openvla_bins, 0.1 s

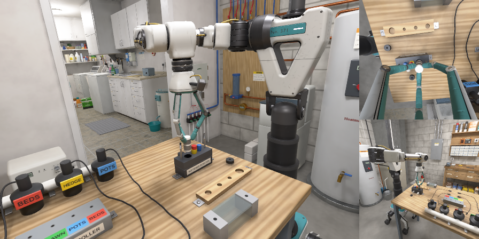R 22 56 627, 7 95 30, -100 8 -3, 20, tips 0 -16 199, 14 8 199, -14 8 199. Base. Camera 365, -7 -95 -30

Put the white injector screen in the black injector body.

128 133 130 128 128 128 7 128 128 128 128 128 128 128 128 128 128 128 128
